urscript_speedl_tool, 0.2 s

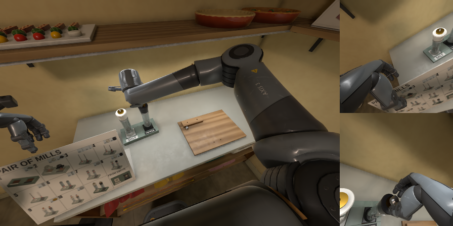R -156 418 479, 0 100 1, 7 -1 100, 32, tips 16 22 123, 26 71 125, 6 71 125, -13 40 64. L -448 346 191, 18 94 -30, 50 -35 -79, 59, tips 17 -9 124, 27 -85 125, 6 -85 125, -16 -85 121. Base. Head -16 47. Camera 683, 0 73 68, 100 0 0

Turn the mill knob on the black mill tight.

speedl(in_tool([-0.002, 0.000, 0.004, -0.01, -0.03, -1.99]), a=5) # right
rq_move(172) # right
set_thumb([0.000, 0.000, 0.000]) # right
set_index([0.000, 0.000, 0.000]) # right
set_middle([0.000, 0.000, 0.000]) # right
set_ring([0.000, 0.000, 0.000]) # right
speedl(in_tool([0.000, 0.000, 0.000, 0.00, 0.00, 0.00]), a=5) # left
rq_move(96) # left
set_thumb([0.000, 0.000, 0.000]) # left
set_index([0.000, 0.000, 0.000]) # left
set_middle([0.000, 0.000, 0.000]) # left
set_ring([0.000, 0.000, 0.000]) # left
set_base([0.000, 0.000, 0.00])
set_head([0.00, 0.00])
